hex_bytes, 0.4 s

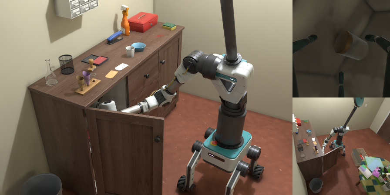R -455 1190 1699, -78 35 53, 29 94 -19, 140, tips 0 -76 199, 66 38 200, -66 38 200. Base. Camera 1317, -1 55 83, 100 1 0

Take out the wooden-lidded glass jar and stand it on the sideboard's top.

8327EEA3179C7D9804336800800800800800800800800800800800800
